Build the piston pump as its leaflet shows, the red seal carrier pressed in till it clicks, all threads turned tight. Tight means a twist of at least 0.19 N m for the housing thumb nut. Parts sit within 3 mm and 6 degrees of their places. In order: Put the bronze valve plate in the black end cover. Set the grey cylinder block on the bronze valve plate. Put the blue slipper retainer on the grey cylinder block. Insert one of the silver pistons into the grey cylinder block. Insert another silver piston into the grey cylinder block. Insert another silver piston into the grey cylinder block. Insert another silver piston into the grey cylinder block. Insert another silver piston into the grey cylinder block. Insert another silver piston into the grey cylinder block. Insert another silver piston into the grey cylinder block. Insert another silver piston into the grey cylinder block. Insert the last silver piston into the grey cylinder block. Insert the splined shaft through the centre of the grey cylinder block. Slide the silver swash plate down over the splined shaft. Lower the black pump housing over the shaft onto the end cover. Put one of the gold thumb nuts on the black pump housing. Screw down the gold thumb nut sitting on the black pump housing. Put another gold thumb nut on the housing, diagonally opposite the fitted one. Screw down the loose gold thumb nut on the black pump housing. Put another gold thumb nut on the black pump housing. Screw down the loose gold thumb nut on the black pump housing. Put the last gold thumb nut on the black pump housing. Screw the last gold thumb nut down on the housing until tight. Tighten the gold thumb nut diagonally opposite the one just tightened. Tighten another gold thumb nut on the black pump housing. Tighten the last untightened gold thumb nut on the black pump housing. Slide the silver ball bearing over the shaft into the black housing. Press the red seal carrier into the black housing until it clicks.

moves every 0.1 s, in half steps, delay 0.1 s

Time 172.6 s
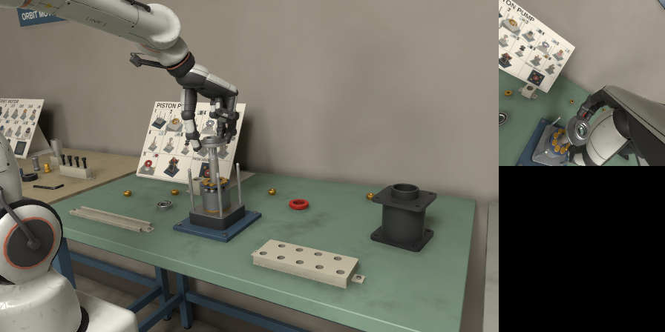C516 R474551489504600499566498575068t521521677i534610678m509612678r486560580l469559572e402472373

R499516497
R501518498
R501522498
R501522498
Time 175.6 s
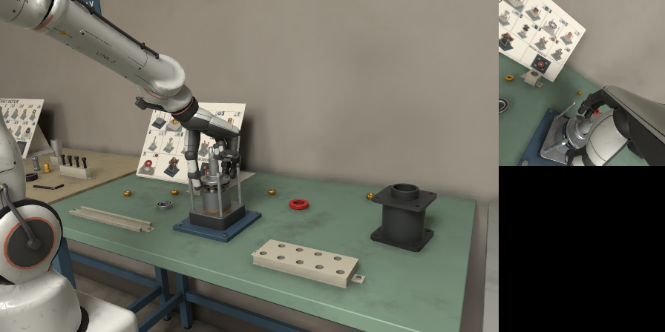C516 R474575489504600499566498575086t521513677i534620678m509620678r486557588l469556580e406471379

R501476498r500501505l501500502
R500460500r500500503l500500502
R498450499l500500502
R505448496r500499502l500500502
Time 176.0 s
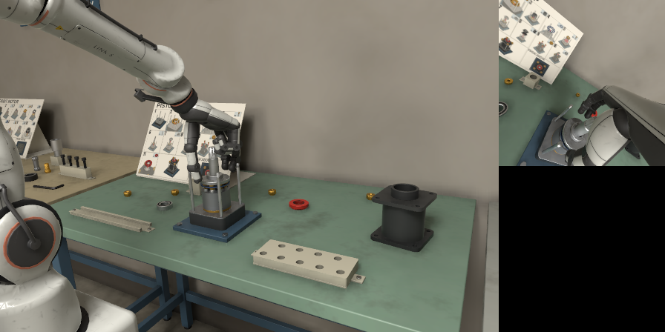C516 R474568489504600500566498575086t521513677i534620678m509621678r486557593l469557582e404471376

R517452494
R539462488r500500501
R565472480l501499501
R584480475
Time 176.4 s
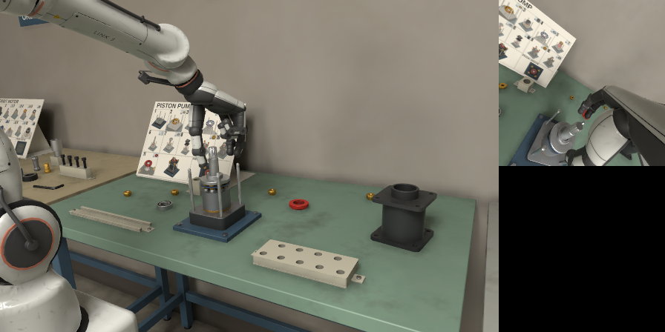C516 R482559486504600499566498575086t521513677i534620678m509621678r486557594l469556584e404471376

R598486472502500501500
R603494468
R603498468
R602500469
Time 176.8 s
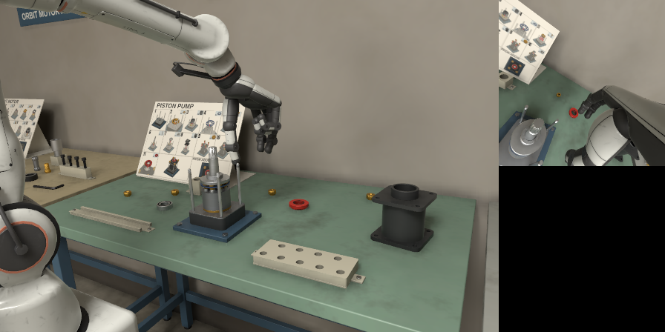C516 R504557480502600500566499575086t521513677i534620678m509621678r486557594l470555584e410471384

R602502469
R603502468500502500500
R603502468
R602500469
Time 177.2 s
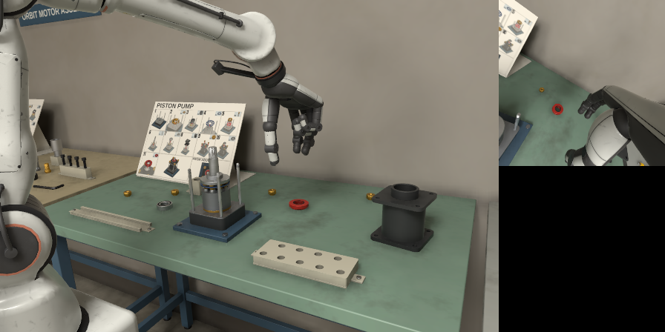C516 R526558473501600500566500575086t521513677i534620678m509621678r486557594l470555584e422473391

R599500470
R599500470
R599502470
R602502469
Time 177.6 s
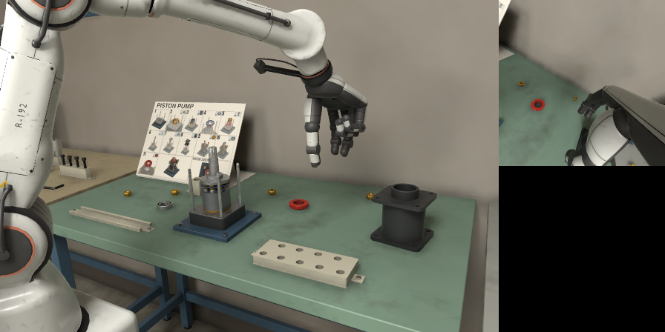C516 R549558467501600500566500575086t521513677i534620678m509621678r486557594l470555584e438478396

R599502470501500498500
R599504470
R597508469
R588514473501502498500
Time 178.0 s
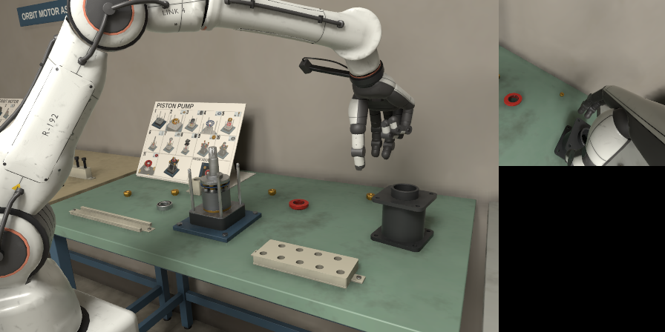C516 R571560460500600500566500575086t521513677i534620678m509621678r486557594l470555584e455487398

R573520478
R553528485
R529532489
R512526495
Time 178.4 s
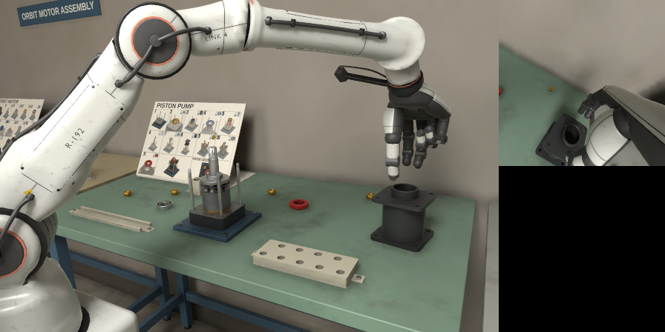C516 R584566456500600500566500575086t521513677i534620678m509621678r486557594l470555584e467496399

R501512498
hold
hold
hold
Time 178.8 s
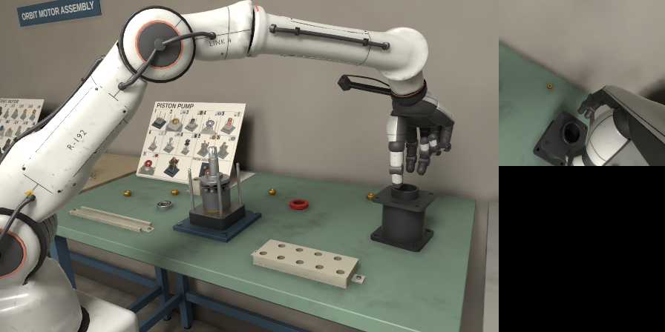C516 R584568456501600500567499575086t521513677i534620678m509621678r486557594l470555584e467496399

hold
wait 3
R493496500
hold
hold
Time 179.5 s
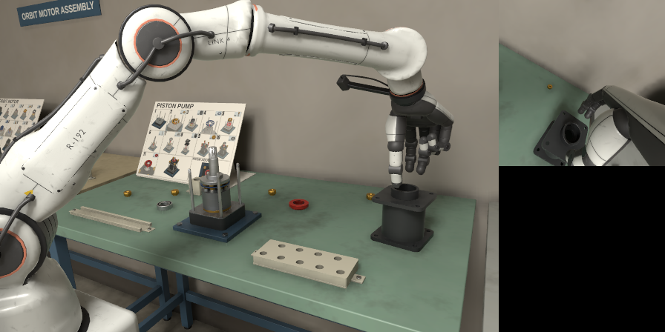C516 R584568456501600500567499575086t521513677i534620678m509621678r486557594l470555584e466495399

hold
R496514500t500502500i500498500m500497500
R494530499t500505500i500496500m500495500
R493534500499500502500i500496500
